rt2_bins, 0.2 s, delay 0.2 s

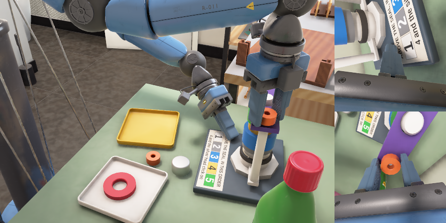R 682 -168 1058, 0 0 -100, 79 62 0, 40. L 617 -16 876, 61 -57 -54, -39 37 -84, 0. Base. Camera 644 -693 1418, -23 78 -58, 96 28 -1

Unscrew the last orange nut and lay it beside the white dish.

0 129 128 128 128 128 43 146 128 128 128 128 128 128 255 128 128 128
